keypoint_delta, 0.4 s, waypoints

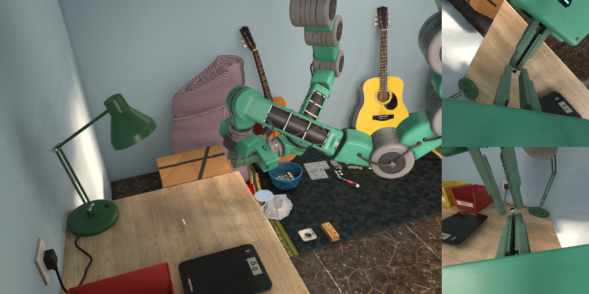R -29 667 1001, -89 0 -45, -42 -37 83, 3. L -20 652 997, -18 93 33, 64 36 -68, 16. Base. Camera 1721, -5 52 86, 100 9 0

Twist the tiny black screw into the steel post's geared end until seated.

R501484511501540508502543500 L522460471500507476474499487 B500500500
